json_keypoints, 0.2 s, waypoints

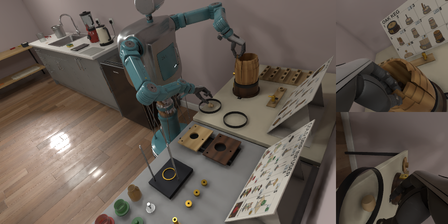R 418 -38 825, 71 2 -71, -2 100 0, 31, tips 15 15 124, 15 78 125, 6 44 74. L 529 187 1023, -4 -2 -100, -94 -33 5, 3, tips 15 -37 124, 24 -54 125, 6 -55 125. Base. Camera 899 -987 1575, -54 60 -60, 82 53 -21
{"right": {"points": [333.6, -40.1, 909.4, 419.0, -63.4, 824.5, 418.0, -12.7, 824.7], "thumb": [15.4, 15.2, 124.2], "index": [14.8, 78.3, 125.4], "middle": [6.1, 43.6, 74.2]}, "left": {"points": [534.3, 189.5, 1143.2, 518.6, 182.9, 1023.9, 539.9, 190.3, 1022.8], "thumb": [15.5, -36.9, 123.9], "index": [23.7, -54.1, 124.7], "middle": [6.1, -54.8, 125.0]}, "base": [0.0, 0.0, 0.000]}

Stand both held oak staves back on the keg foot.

{"right": {"points": [334.2, -39.4, 910.6, 418.9, -63.0, 825.2, 418.1, -12.6, 825.4], "thumb": [15.4, 14.6, 124.3], "index": [15.1, 79.1, 125.1], "middle": [6.1, 43.5, 73.5]}, "left": {"points": [534.9, 190.0, 1138.2, 519.7, 183.3, 1018.9, 538.6, 189.8, 1017.8], "thumb": [24.4, -86.9, 89.9], "index": [15.9, -24.3, 104.9], "middle": [4.3, -28.7, 107.7]}, "base": [-0.2, 0.6, 0.000]}
